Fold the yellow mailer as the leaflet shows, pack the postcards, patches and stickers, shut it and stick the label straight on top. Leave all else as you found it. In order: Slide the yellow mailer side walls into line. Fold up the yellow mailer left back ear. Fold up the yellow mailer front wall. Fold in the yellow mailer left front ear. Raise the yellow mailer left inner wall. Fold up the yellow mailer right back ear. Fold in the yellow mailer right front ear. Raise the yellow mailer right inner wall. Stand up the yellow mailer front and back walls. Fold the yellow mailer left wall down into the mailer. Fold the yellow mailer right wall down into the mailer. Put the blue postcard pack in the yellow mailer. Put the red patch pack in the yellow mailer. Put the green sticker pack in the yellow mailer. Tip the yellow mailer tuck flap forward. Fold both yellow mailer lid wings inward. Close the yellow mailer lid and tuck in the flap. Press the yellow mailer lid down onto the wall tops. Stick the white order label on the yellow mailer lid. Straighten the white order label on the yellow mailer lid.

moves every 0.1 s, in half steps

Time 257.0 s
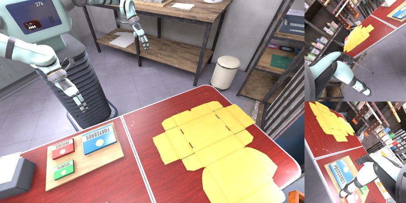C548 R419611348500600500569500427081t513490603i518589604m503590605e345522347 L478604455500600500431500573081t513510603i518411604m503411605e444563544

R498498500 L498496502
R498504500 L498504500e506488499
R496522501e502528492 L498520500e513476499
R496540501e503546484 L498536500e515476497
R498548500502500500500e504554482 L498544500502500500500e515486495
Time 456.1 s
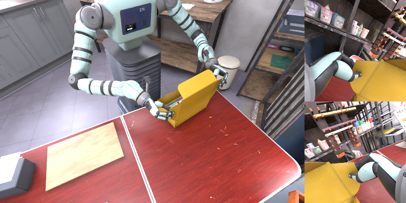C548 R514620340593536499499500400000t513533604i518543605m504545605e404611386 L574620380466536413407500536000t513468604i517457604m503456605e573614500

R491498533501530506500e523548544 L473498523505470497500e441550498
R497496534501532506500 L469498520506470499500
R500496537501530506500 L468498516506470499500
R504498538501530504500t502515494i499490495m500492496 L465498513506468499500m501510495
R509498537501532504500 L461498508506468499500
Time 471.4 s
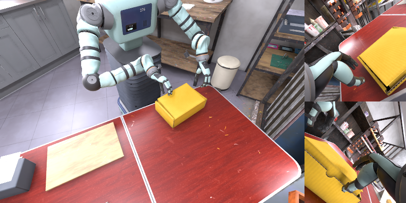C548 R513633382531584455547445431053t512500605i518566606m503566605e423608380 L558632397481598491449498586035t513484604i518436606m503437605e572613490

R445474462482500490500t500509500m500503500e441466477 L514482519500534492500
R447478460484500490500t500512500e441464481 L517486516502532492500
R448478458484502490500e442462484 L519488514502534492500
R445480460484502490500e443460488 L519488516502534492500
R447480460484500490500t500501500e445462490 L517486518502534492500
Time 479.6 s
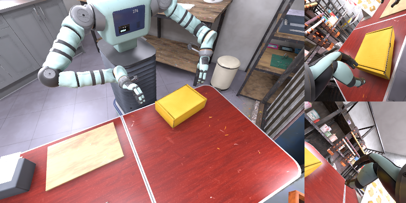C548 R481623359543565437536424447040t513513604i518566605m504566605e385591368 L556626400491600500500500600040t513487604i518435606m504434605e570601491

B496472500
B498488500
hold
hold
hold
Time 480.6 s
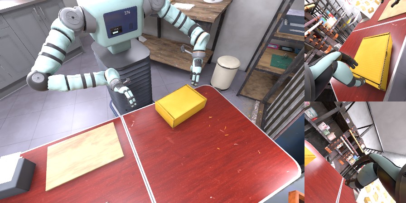C548 R472624354543565437536424447040t513513604i518566605m504566605e379592365 L547626395491600500500500600040t513487604i518435606m504434605e564601489

hold
Re497506503
Re482534527
Re469562551
Re466574564
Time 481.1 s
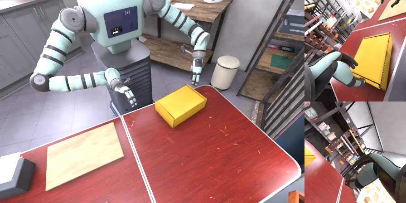C548 R472624354543565437537424446040t513513604i518566605m504566605e375599371 L547626395491600500500500600040t513487604i518435606m504434605e564601489

Re472578574
R500498502e480578584
Re491576592
Re501574598
Re512570605
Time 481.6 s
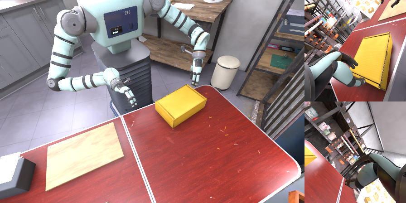C548 R472624354543565437537424446040t513513604i518566605m504566605e370620394 L547626396491600500500500600040t513487604i518435606m504434605e564601489

Re524564609
Re538556610
Re548548610
R488496499t500504500i500497500m500497500e543532597
R447498489498504500500t500505500i500495500m500495500e492506564
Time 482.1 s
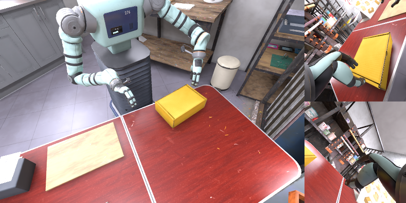C548 R472624354543565437537424446040t513513604i518566605m504566605e379633423 L547626396491600500500500600040t513487604i518435606m504434605e564601489

R409500478496508499500t500505500e444484533
R393500473496508499500t500504500i500495500m500495500
R391500473498508498500i500498500m500499500
R393500473498508498500t500508498i500495499m500498499
R395500473496508499500t499500500i500499500m499500500
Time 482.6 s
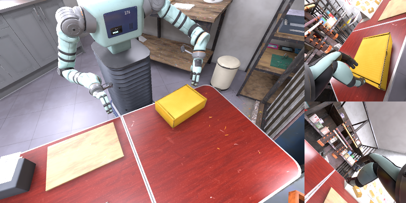C548 R444624346540563433532423446026t513521604i518559605m504560605e360626431 L547626395491600500500500600040t513487604i518435606m504434605e564601489

R395500473496510499500t500505499i500496499m500497499
R393500475498510500500t500497501i500501501m500499501
R393500475498510500500t500503500i500498500m500499500
R393502473498510500500t500497501i500502501m500501501
R393502473498508500500
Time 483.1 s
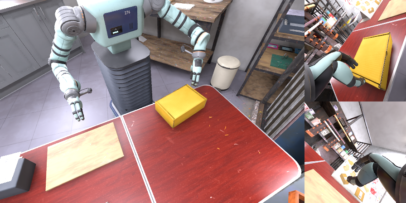C548 R415625338534562429527421445022t513523604i518557605m504558605e348617440 L547626396491600500500500600040t513487604i518435606m504434605e564601489

R395500473496508499500
R395500473496510499500
R393500473498510500500
R393500475498510500500
R395500475496510499500
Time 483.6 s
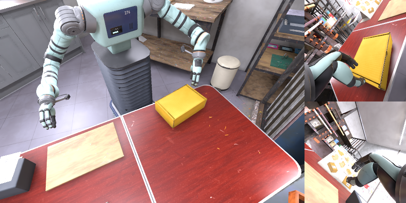C548 R385625329530560426523420444026t513520605i518558606m504559605e344612443 L547626395491600500500500600040t513487604i518435606m504434605e564601489

R395500473496508499500
R395500473498508500500e495498485
R393500473498510500500
R395500473498510500500
R403500477498508500500
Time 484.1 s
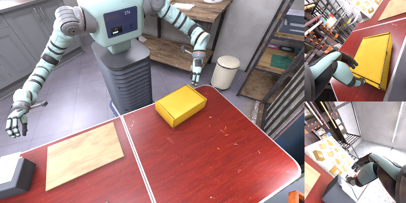C548 R356626321525558422518419445026t513520605i518558606m504559605e342611438 L547626395491600500500500600040t513487604i518435606m504434605e564602489

R418500480498508500500
R455498490
R486496499
R500496502
hold
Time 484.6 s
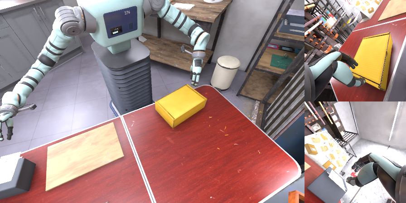C548 R345626317523557421516418445026t513520605i518558606m504559605e341610435 L547626395491600500500500600040t513487604i518435606m504434605e564602489

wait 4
R502496502
hold
hold
R502536490
R503570476
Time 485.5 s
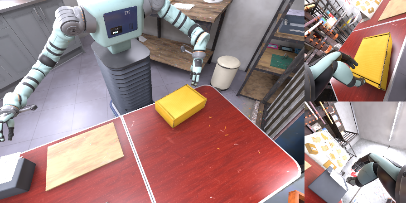C548 R345630317522557421516418445026t513520605i518558606m504559605e342611433 L547626396491600500500500600040t513487604i518435606m504434605e564601489

R508562465
R511536459
R510516461
R507502467
R504496480
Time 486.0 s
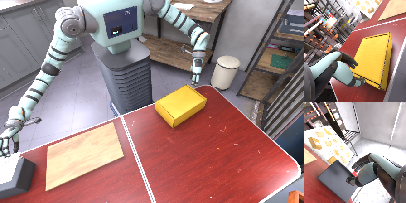C548 R348640306523557421516418445026t513520605i518558606m504559605e349616420 L547626395491600500500500600040t513487604i518435606m504434605e564601489

R503496495
hold
hold
Rt500504500i500496500m500497500
Rt500506500i500494500m500495500
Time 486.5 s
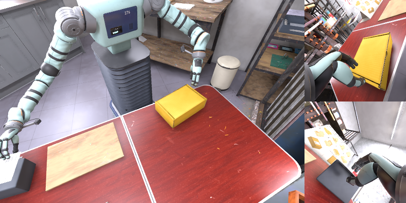C548 R348640305522557421516418445023t513522605i518557606m504558606e349616420 L547626395491600500500500600040t513487604i518435606m504434605e564601489

Ri500494500m500495500
Rt500505500i500493500m500494500
Rt500505500i500494500m500494500
Ri500493500m500494500
Rt500505500i500493500m500494500
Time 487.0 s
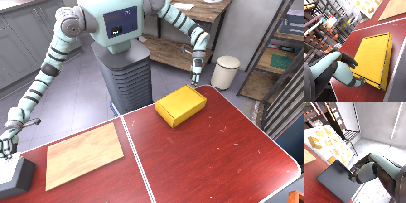C548 R348640305522557421516418445006t513529605i518548606m504549606e349616420 L547626395491600500500500600040t513487604i518435606m504434605e564601489

Rt500505500m500494500
Rt500505500i500498499m500494500
Rt500502499i500496498m500498499
Rt500506498i500492498m500497498
Rt501511496i499491497m500496497
Rt501514495i499490496m500495497
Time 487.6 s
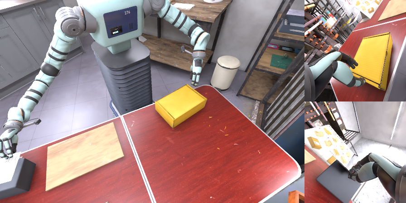C548 R348640305522557421516418445001t513531605i518544606m503546606e349616420 L547626395491600500500500600040t513487604i518435606m504434605e564602489

hold
hold
Rt501511496
hold
R500500500
hold
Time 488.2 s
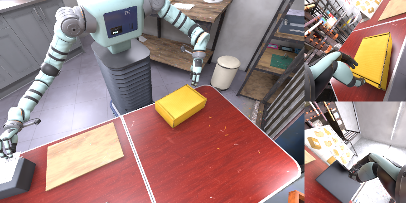C548 R348640305523557421516418445000t513533604i518544606m503546605e349616420 L547626396491600500500500600040t513487604i518435606m504434605e564602489

hold
hold
hold
R500498502
R499482504
R498462508
